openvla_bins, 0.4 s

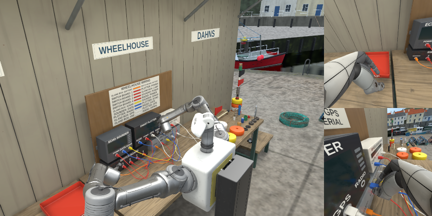R 2 225 2036, -47 55 69, 66 -31 69, 3, tips 16 37 134, 17 62 135, 7 49 67, -11 47 60. L -321 457 1312, 15 68 72, 96 8 -27, 16, tips 15 -28 134, 16 -74 135, 7 -47 80, -11 -44 71. Base. Camera 1168, -3 -92 -38

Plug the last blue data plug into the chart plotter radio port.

119 125 136 130 125 128 0 128 128 128 128 128 128 128 128 128 128 127 128 128 128 128 128 128 128 39 128 128 128 128 128 128 128 128 128 128 128 128 128 128 128
